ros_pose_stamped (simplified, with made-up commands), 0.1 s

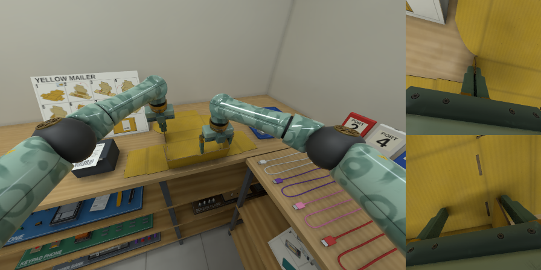R 638 -54 16, 12 4 -99, 28 -96 0, 106. L 729 182 55, 20 7 -98, 29 -96 -1, 2. Base. Head 0 37. Camera 207 -1 412, 80 0 -60, 0 -100 0
right_pose: {position: {x: 0.6384, y: -0.0540, z: 0.0158}, orientation: {x: -0.988, y: -0.140, z: -0.064, w: 0.009}}
right_gripper: {position: 0.1065}
left_pose: {position: {x: 0.7289, y: 0.1816, z: 0.0548}, orientation: {x: -0.984, y: -0.144, z: -0.106, w: 0.018}}
left_gripper: {position: 0.0022}
base: {forward: 0.0000, left: 0.0000, turn_left: 0.000}
head: {pan: -0.002, tilt: 0.649}

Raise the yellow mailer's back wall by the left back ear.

right_pose: {position: {x: 0.6365, y: -0.0495, z: 0.0025}, orientation: {x: -0.988, y: -0.140, z: -0.061, w: 0.009}}
right_gripper: {position: 0.1076}
left_pose: {position: {x: 0.7246, y: 0.1791, z: 0.0577}, orientation: {x: -0.984, y: -0.144, z: -0.101, w: 0.015}}
left_gripper: {position: 0.0041}
base: {forward: 0.0000, left: 0.0001, turn_left: 0.000}
